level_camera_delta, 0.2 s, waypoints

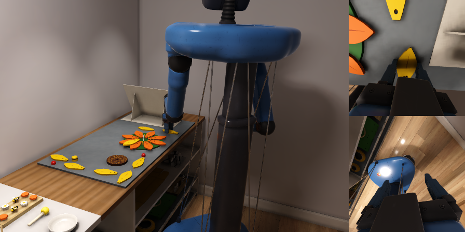R 364 759 1764, 0 100 0, 91 0 40, 94. L -11 750 1926, 1 100 0, 49 0 87, 51. Base. Camera 1527, 1 32 95, 100 -4 0

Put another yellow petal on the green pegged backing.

R500500500 L500496500500500500490 B500500500
